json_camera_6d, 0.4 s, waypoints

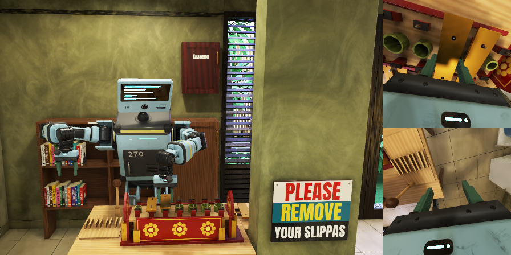R -644 238 1731, -1 99 17, -100 0 -6, 70. L -127 354 1621, -1 99 17, -100 1 -7, 48. Base. Camera 1538, 1 -99 -17
{"right": {"position": [-0.644, 0.238, 1.731], "rotation": [0.064, 0.166, -0.984, -0.998, 0.003, -0.065], "gripper": 0.070}, "left": {"position": [-0.127, 0.354, 1.621], "rotation": [0.073, 0.168, -0.983, -0.997, 0.005, -0.074], "gripper": 0.048}, "base": [0.000, 0.000, 0.000]}

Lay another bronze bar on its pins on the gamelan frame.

{"right": {"position": [-0.644, 0.238, 1.732], "rotation": [0.064, 0.166, -0.984, -0.998, 0.003, -0.065], "gripper": 0.070}, "left": {"position": [-0.128, 0.362, 1.622], "rotation": [0.073, 0.167, -0.983, -0.997, 0.006, -0.073], "gripper": 0.036}, "base": [0.000, 0.000, 0.000]}
